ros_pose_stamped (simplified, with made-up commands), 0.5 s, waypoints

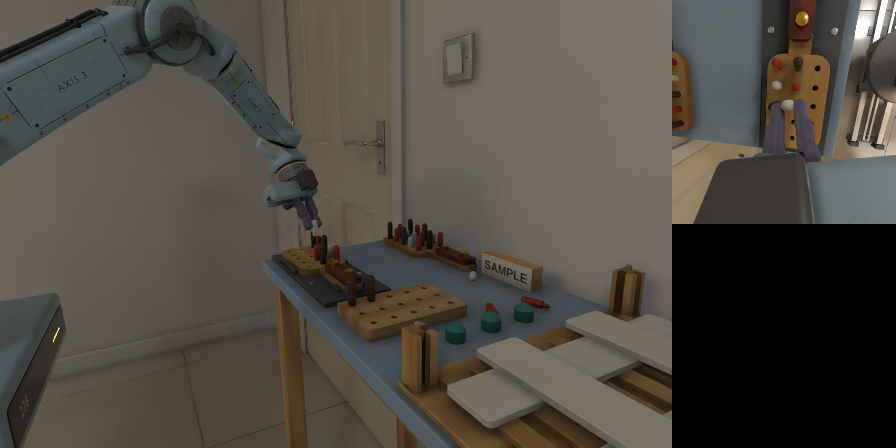R 623 219 91, 15 -53 -84, -96 -28 0, 10. Base. Camera 341 -554 278, 38 90 -23, 92 -40 -4
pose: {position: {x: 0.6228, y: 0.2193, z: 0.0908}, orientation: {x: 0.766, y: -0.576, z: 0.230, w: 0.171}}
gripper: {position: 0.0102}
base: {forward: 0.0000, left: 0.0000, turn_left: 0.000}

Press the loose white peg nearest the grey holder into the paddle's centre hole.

pose: {position: {x: 0.6179, y: 0.2280, z: 0.0588}, orientation: {x: 0.756, y: -0.568, z: 0.260, w: 0.196}}
gripper: {position: 0.0000}
base: {forward: 0.0000, left: -0.0004, turn_left: 0.000}
